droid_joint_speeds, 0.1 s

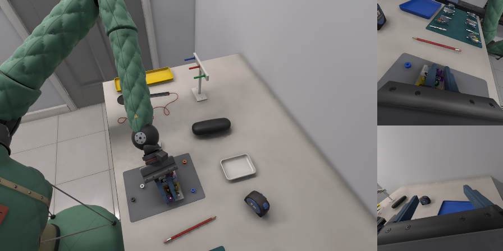R joints 31 36 10 122 -112 70 1, 753 -376 235, 82 56 -15, 55 -83 -11, 110. L joints -55 143 42 134 -14 -10 -64, 600 -18 26, 26 -80 -53, -95 -31 0, 19. Torso joints 487. Camera 632 -257 710, 8 60 -80, 99 -14 -1

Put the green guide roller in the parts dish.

[0.00, 0.00, 0.00, 0.00, 0.00, 0.00, 0.00, 0.00, 0.11, 0.00, 0.00, 0.01, 0.04, 0.05, 0.04, 0.83, 0.000]
